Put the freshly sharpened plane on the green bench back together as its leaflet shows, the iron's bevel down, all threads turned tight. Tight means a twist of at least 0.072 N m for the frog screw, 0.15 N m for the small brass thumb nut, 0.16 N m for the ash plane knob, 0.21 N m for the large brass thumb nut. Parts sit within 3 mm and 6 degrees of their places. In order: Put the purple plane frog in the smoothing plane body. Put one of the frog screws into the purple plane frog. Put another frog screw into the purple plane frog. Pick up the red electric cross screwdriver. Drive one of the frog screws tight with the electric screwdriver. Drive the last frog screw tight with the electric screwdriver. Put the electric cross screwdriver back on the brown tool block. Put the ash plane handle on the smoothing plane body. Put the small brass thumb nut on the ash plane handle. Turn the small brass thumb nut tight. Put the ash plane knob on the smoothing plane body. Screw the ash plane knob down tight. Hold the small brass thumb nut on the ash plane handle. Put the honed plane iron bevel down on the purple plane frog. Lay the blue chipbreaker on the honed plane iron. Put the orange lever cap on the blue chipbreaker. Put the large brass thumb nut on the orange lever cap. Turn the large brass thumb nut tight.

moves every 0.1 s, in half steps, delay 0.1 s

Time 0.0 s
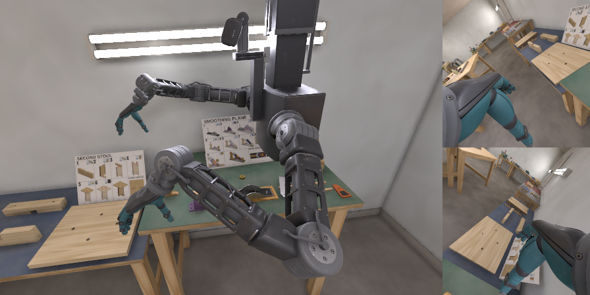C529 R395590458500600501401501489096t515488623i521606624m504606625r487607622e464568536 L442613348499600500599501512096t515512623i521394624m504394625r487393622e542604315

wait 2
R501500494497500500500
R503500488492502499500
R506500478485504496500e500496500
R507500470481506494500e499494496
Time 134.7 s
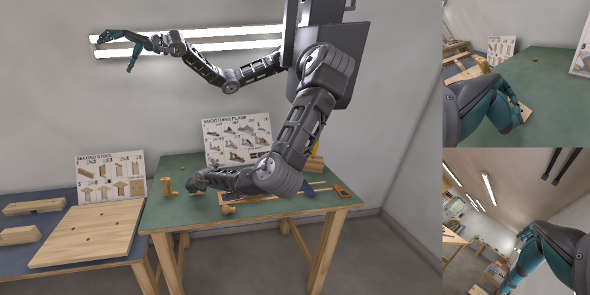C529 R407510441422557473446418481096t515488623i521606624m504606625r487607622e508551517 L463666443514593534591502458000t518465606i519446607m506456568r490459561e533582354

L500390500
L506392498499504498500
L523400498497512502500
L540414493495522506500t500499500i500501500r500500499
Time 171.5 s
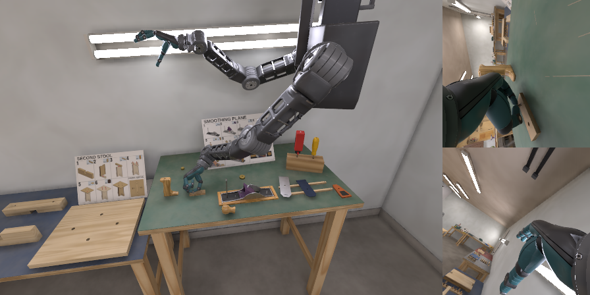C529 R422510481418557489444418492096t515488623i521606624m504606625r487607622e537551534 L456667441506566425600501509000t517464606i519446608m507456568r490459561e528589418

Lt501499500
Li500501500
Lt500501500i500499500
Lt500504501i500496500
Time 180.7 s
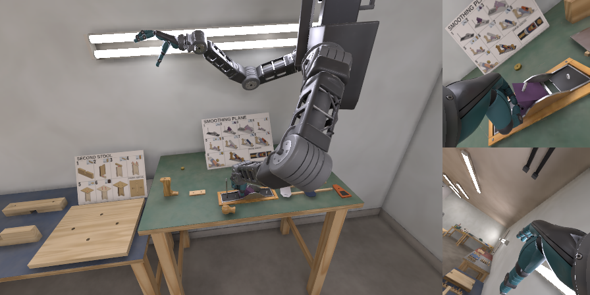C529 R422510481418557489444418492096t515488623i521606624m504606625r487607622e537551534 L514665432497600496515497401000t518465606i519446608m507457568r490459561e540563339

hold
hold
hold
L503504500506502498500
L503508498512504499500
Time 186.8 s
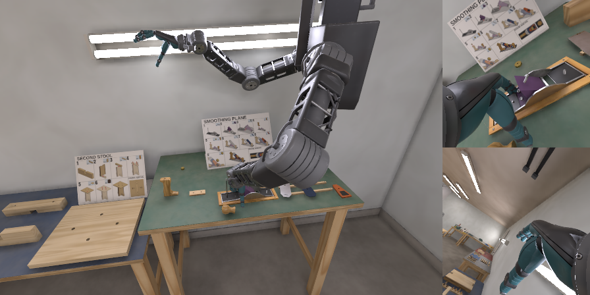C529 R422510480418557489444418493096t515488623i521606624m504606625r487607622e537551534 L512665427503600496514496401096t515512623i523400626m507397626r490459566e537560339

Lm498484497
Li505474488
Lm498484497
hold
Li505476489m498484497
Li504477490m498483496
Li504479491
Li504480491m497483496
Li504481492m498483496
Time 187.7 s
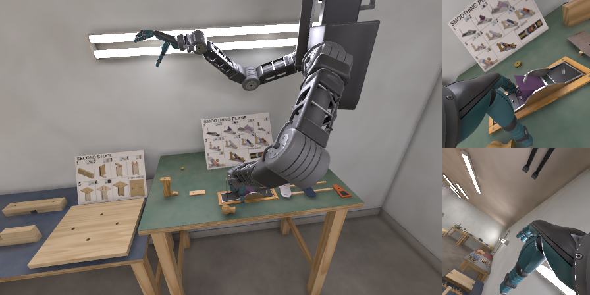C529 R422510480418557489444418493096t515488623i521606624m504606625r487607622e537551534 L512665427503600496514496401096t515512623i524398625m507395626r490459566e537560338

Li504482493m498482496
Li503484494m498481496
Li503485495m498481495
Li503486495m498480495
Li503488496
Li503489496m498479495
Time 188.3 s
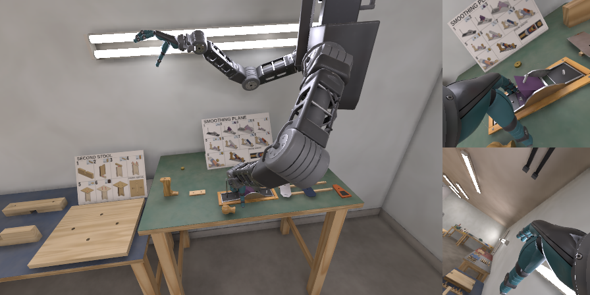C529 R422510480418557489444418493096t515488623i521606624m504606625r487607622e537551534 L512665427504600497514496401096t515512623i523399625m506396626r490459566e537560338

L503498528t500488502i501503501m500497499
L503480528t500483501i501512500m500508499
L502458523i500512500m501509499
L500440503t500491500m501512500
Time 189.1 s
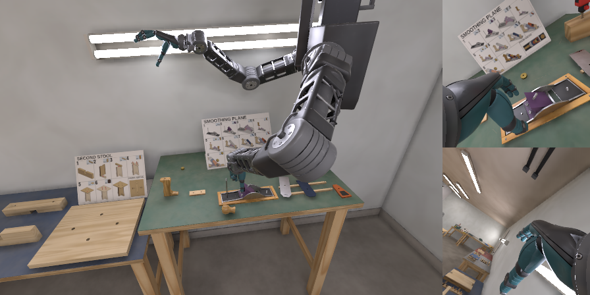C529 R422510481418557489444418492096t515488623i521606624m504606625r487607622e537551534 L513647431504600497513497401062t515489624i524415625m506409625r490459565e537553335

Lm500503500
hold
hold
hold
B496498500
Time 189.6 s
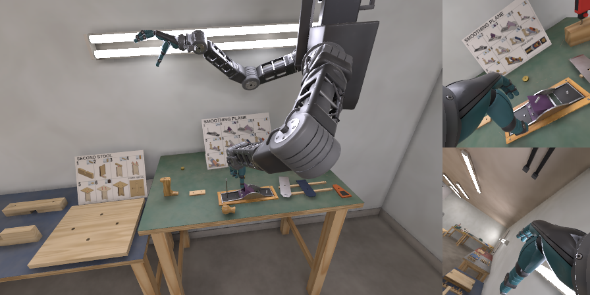C529 R422510481419557489444418492096t515488623i521606624m504606625r487607622e537551534 L513644431504600497513497401064t515492624i524414625m506413625r490459566e538550333

B485493500
B471487500
B457481501
B448477501
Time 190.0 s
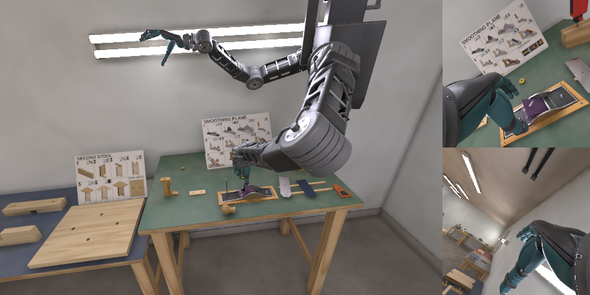C529 R430510482419557489444418492096t515488623i521606624m504606625r487607622e543551535 L521644432504600497513497401064t515492624i524414625m506413625r490459566e544550334

B444475501
B446476500
B453479500
B465485500
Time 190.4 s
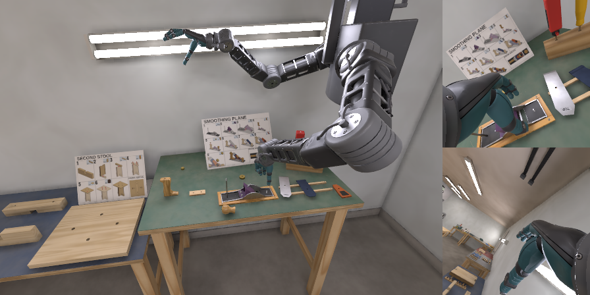C529 R454510484419557489443418492096t515488623i521606624m504606625r487607622e566551537 L545644434504600497514497401064t515492624i524414625m506413625r490459566e567550336

B481492500
hold
hold
hold
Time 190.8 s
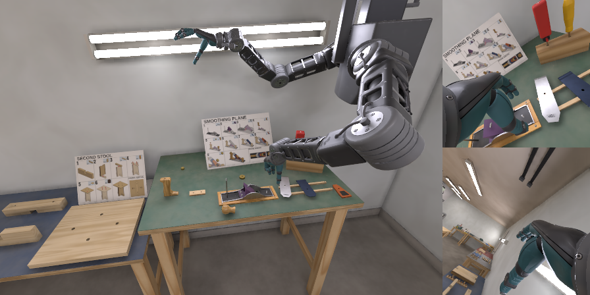C529 R462510485418557489444418492096t515488623i521606624m504606625r487607622e577551539 L553644435504600497514497401064t515492624i524414625m506413625r490459566e578550337

hold
hold
hold
L519480526500524500500
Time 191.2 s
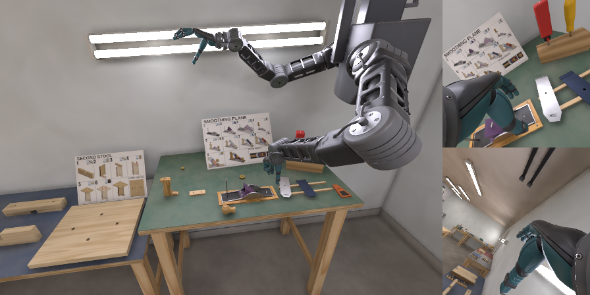C529 R462510485419557489444418492096t515488623i521606624m504606625r487607622e576551539 L552644435504600497514497401064t515492624i524414625m506413625r490459566e577550337

L540458550503548500500
L551446567503562500500
L551448564502562499500
L549448565502564499500
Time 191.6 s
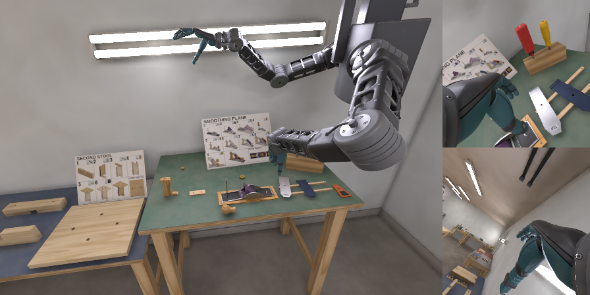C529 R462510485419557489444418492096t515488623i521606624m504606625r487607622e576551539 L560636444502600497482497402064t515492624i524414625m506413625r490459566e574552340

L549446565503564500500
L551448564503562500500
L551448564502560499500
L551448564502562499500e442532586
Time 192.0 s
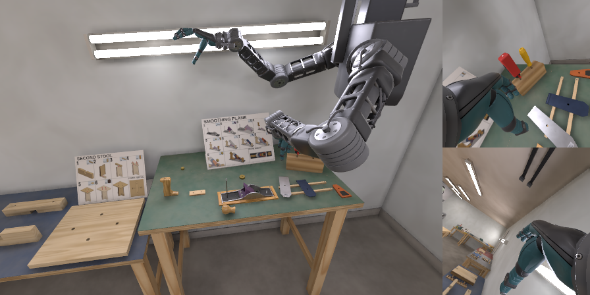C529 R462510485419557489444418492096t515488623i521606624m504606625r487607622e576551539 L570625457500600497442498419064t515492624i524414625m506413625r490459566e565560351

L548448564502562499500
L548448564502562499500
L549448565502562499500
L551448564502562499500
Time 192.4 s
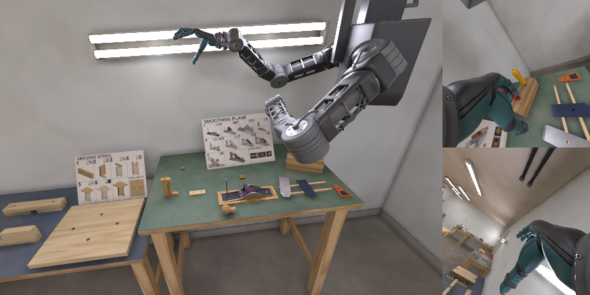C529 R462510485419557489444418492096t515488623i521606624m504606625r487607622e576551539 L580615471500600498413499451064t515492624i524414625m506413625r490459566e554566370

L550448563502562499500
L548448564502560499500
L548450564503560498500
L548458564503562498500
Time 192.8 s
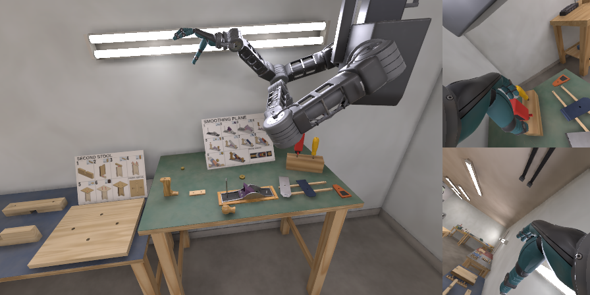C529 R462510485419557489444418492096t515488623i521606624m504606625r487607622e576551539 L590604484499600499400499492064t515492624i524414625m506413625r490459566e546568396

L547474559502558499500e499484628
L534518542500540500500
L516558518500518500500
L504560502
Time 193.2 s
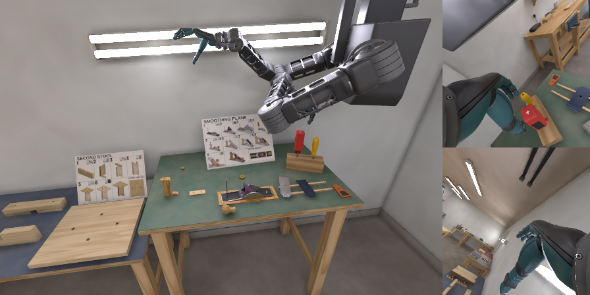C529 R462510485419557489444418492096t515488623i521606624m504606625r487607622e576551538 L599603494500600499404500526064t515492624i524414625m506413625r490459566e546566420

L500534500
L498512501
hold
hold
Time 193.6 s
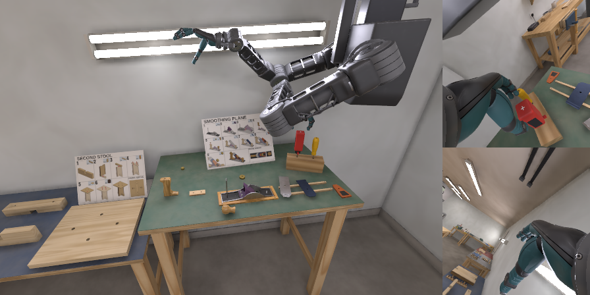C529 R462510485419557489444418492096t515488623i521606624m504606625r487607622e576551539 L599609494500600500404500527064t515492624i524414625m506413625r490459566e548569420

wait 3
L502512499500502500500
L502526499
L503534498501500502500
L503534498
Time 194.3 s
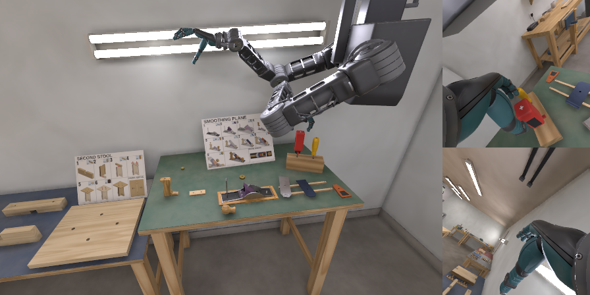C529 R462510485419557489444418492096t515488623i521606624m504606625r487607622e576551539 L599612494500600500404500527064t515492624i524414625m506413625r490459566e548570420

L502534496501500502500
L500532497
L502520499
hold
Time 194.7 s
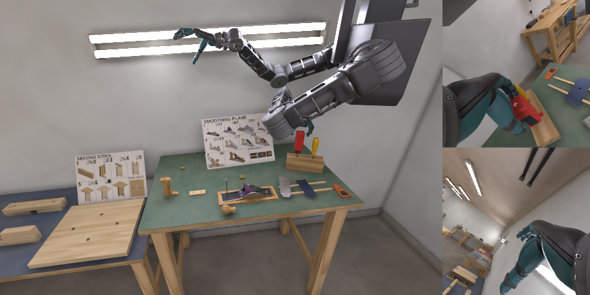C529 R462510485419557489444418492096t515488623i521606624m504606625r487607622e576551539 L599618493499600500404499527064t515492624i524414625m506413625r490459566e550572418

hold
hold
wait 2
L497500500
hold
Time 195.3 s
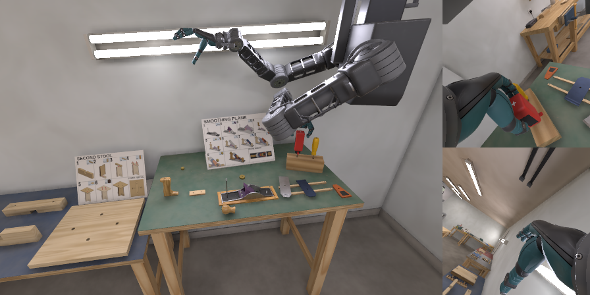C529 R462510485419557489444418492096t515488623i521606624m504606625r487607622e576551539 L599619493499600501404499527064t515492624i524414625m506413625r490459566e550572418

hold
hold
Lt500495500i500505500m500505500
hold
Li500505500m500505500
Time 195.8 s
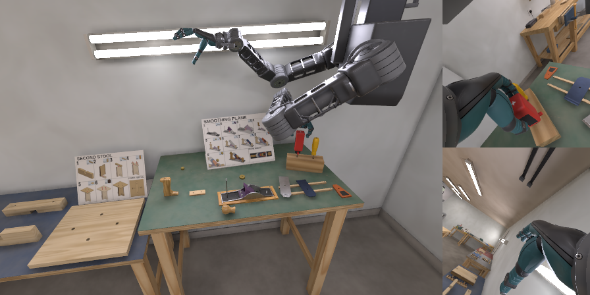C529 R462510485419557489444418492096t515488623i521606624m504606625r487607622e576551539 L599619493499600500404499527059t515490625i524417625m506416625r490459566e550572418

Lt500496500i500505500m500505500
Lt500496500i500505500m500505500
Lt500496500i500505500m500505500
Lt500496500i500505500m500505500
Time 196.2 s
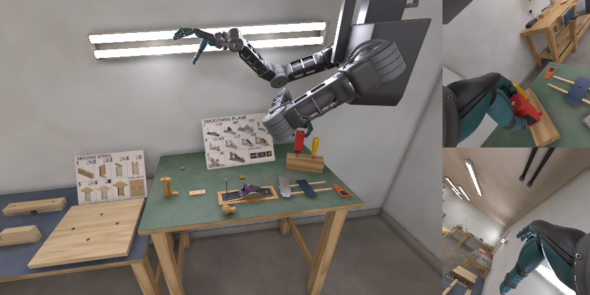C529 R462510485419557489444418492096t515488623i521606624m504606625r487607622e576551539 L599619493499600500404499527047t516485624i524423625m506422625r490459566e550572418

Lt499496500i500505500m500505500
Lt499496500i500505500m500505500
Lt500496500i500499500m500505500
Lt501492499i500503499m500503499r500500499
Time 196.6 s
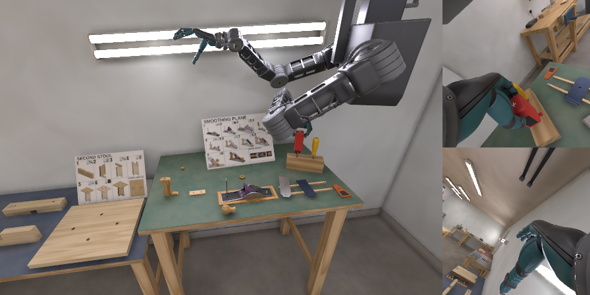C529 R462510485419557489444418492096t515488623i521606624m504606625r487607622e576551539 L599619493499600500404499527040t515482625i524427626m506428626r490459566e550572418

Lt502476494i499511497m500510496r500500497
Lt504463487i498519495m499517493
Lt504460485i498520494m499519492r500500497
Lt504460485i498522494m499521492r500500497
hold
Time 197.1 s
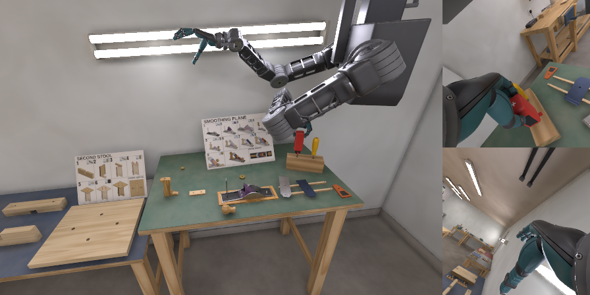C529 R462510485419557489444418492096t515488623i521606624m504606625r487607622e576551539 L599619493499600500404499527036t515479624i524428625m506428625r490459563e550572418

Lr500500497
Li497521494
Lt504460484r500499497
hold
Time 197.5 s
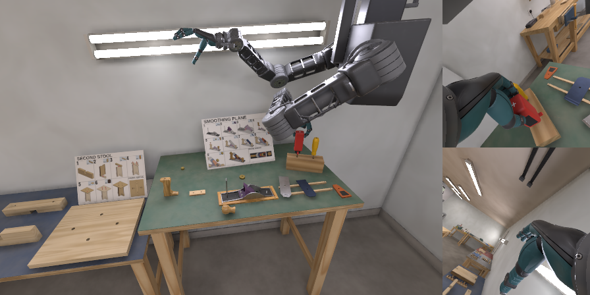C529 R462510485419557489444418492096t515488623i521606624m504606625r487607622e576551539 L599619493499600500404499527036t515479624i524429625m506429625r490459560e550572418

L500492500502502499500
L500478500r500499498
L500458500
L500440500
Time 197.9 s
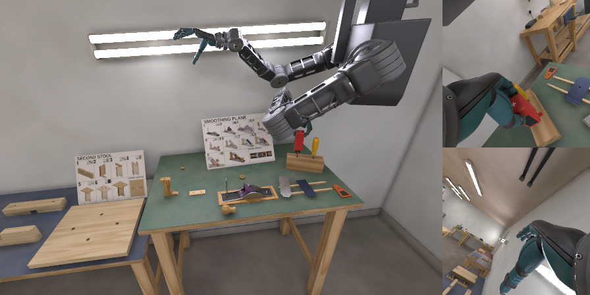C529 R462510485419557489444418492096t515488623i521606624m504606625r487607622e576551539 L599618493499600501404499528036t515479624i524429625m506428625r490458557e549572418

L500428500
L500424500
L497422500e483468510
L492418496498498501500
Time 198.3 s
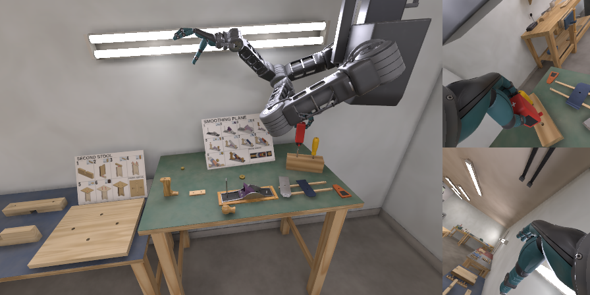C529 R462510485419557489444418492096t515488623i521606624m504606625r487607622e576551539 L599605493499600501404499528036t515479624i524429625m506428625r490458556e547568419

L470432483498490501500
L440466460500482500500
L415496444499476498500
L409506439499474498500
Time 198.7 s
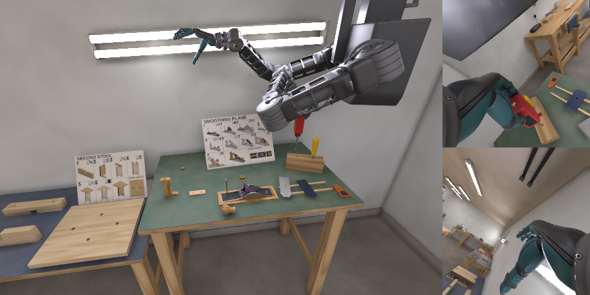C529 R462510485419557489444418492096t515488623i521606624m504606625r487607622e576551539 L593592489499600501402499522036t515479624i524428625m506428625r490458556e543562415

L409506443500472500500
L408508441500472500500
L408508441498472501500
L408508441497474500500
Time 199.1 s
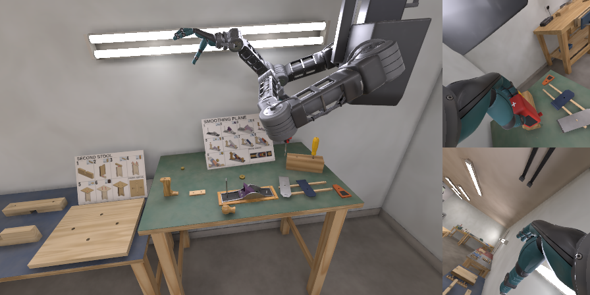C529 R462510485419557489444418492096t515488623i521606624m504606625r487607622e576551539 L575594477499600501400499503036t515479624i524428625m506428625r490458556e543561394

L408506441498474501500
L407506440500474500500e515476426
L408506441500472500500e515474434
L407506443500472500500e517476442
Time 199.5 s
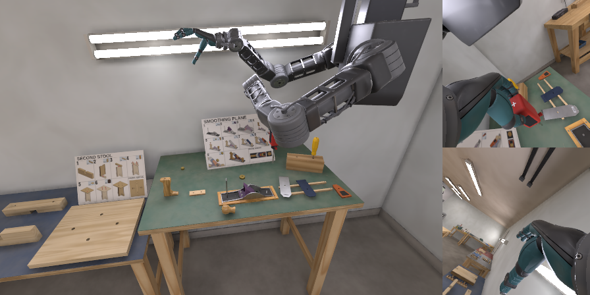C529 R462510485419557489444418492096t515488623i521606624m504606625r487607622e576551539 L556596465500600501401500484036t515479624i524428625m506428625r490458556e546557377

L408506441498472501500
L407506440498474501500
L407508440498474501500
L407506443500472500500
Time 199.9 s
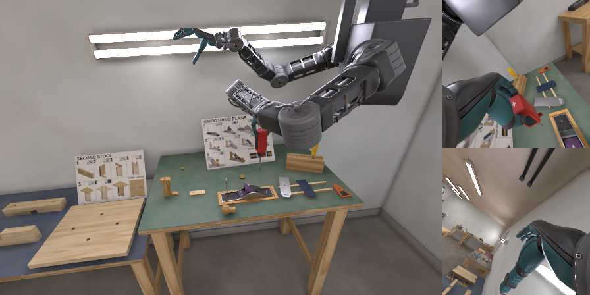C529 R462510485419557489444418492096t515488623i521606624m504606625r487607622e576551539 L537597453500600500406500466036t515479624i524428625m506428625r490458556e549553367

L409512443500472500500
L413522445500474500500
L433542458498480501500
L463566478e502512503
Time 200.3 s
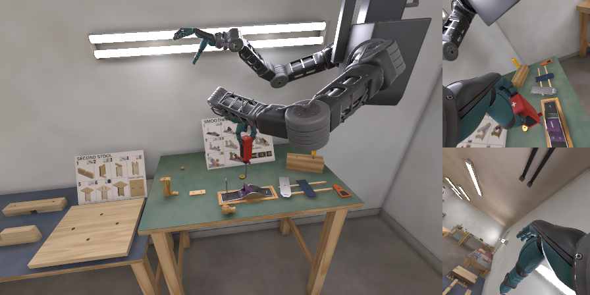C529 R462510485419557489444418492096t515488623i521606624m504606625r487607622e576551539 L519600441501600500414501448036t515479624i524429625m506428625r490458556e551552362

L490568493e502516506
L499548498e502512506
L499518498e501504502
L498504501
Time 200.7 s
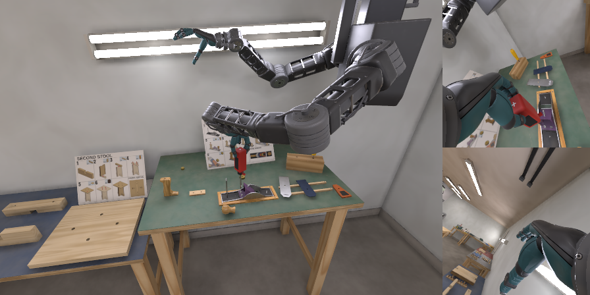C529 R462510485419557489443418492096t515488623i521606624m504606625r487607622e576551539 L514612438500600500417500445036t515479624i524428625m506428625r490458556e552554363

hold
hold
hold
hold
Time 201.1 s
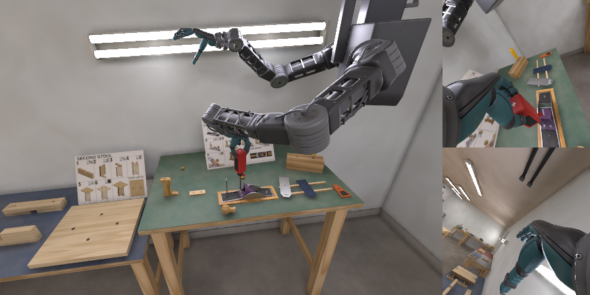C529 R462510485419557489444418492096t515488623i521606624m504606625r487607622e576551539 L514613438500600500417500445036t515479624i524428625m506428625r490458556e552555363

L501502502498500501500
L502506503496500501500
L502506503
L501504502
L500504500
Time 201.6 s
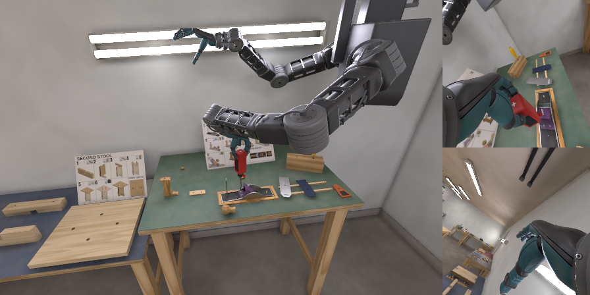C529 R462510485419557489444418492096t515488623i521606624m504606625r487607622e576551539 L514614439500600498417498445036t515479624i524428625m506428625r490458556e551555364

L500504500
L500504500
L499504498
L500504500
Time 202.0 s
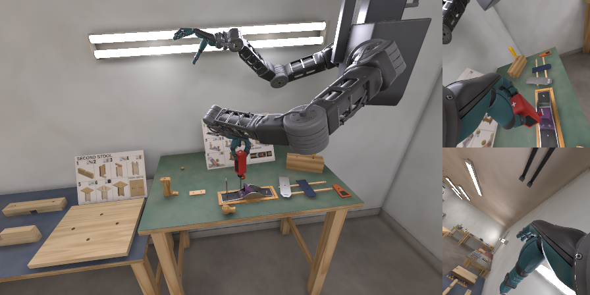C529 R462510485419557489444418492096t515488623i521606624m504606625r487607622e576551539 L514615439500600498417498445036t515479624i524428625m506428625r490458556e551555364

L500506500
hold
hold
hold
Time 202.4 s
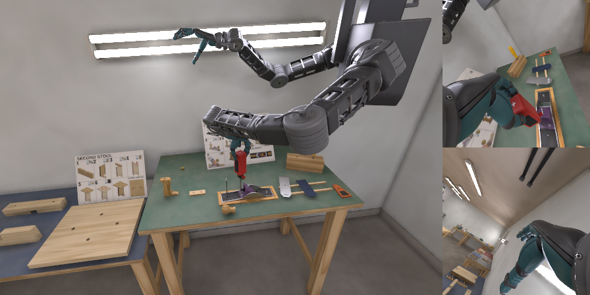C529 R462510485419557489444418492096t515488623i521606624m504606625r487607622e576551539 L514616439500600498417498445036t515479624i524428625m506428625r490458556e551555364

hold
hold
hold
hold
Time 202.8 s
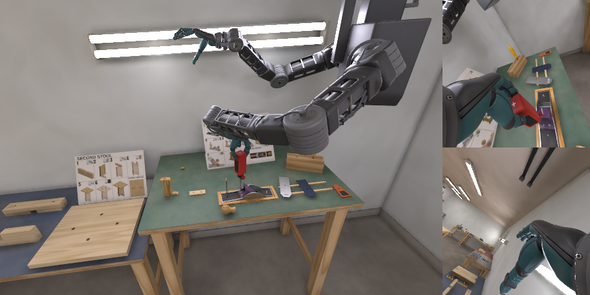C529 R462510485419557489444418492096t515488623i521606624m504606625r487607622e576551539 L514616439500600498417498445036t515479624i524428625m506428625r490458556e551555364

hold
L500504500t503461485r500499500
L500506500
hold
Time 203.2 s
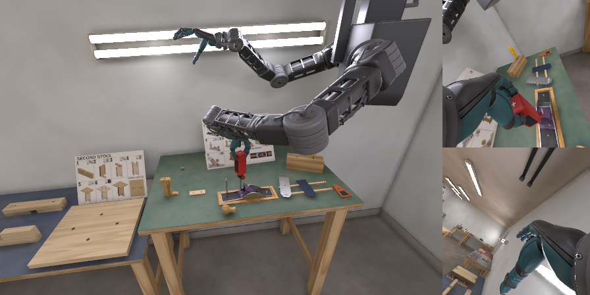C529 R462510485419557489444418492096t515488623i521606624m504606625r487607622e576551539 L514616439500600498417498445036t515479624i524429625m506428625r490457556e551555364

L502506499
hold
hold
hold
